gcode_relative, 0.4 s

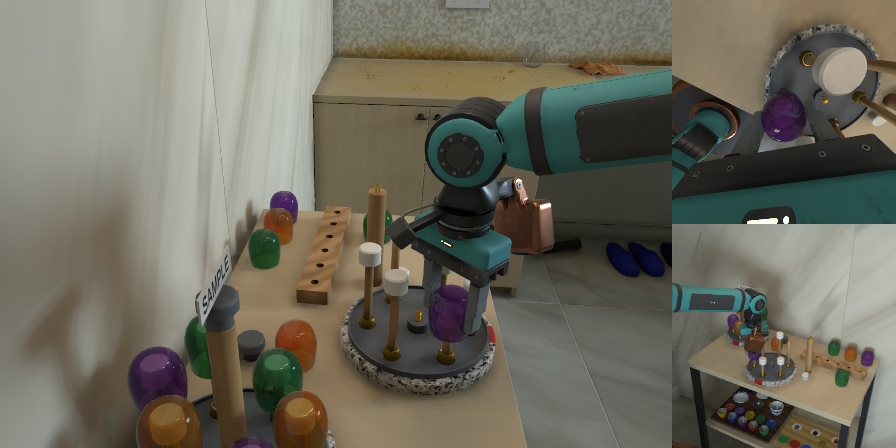R 499 -206 884, 0 0 -100, 67 -75 0, 56. Camera 620 371 1316, 4 -88 -47, -100 -4 0

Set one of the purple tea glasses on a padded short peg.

G91 G1 X-0.2 Y0.1 Z-13.1 A0.0 B0.0 C0.0 S53.4
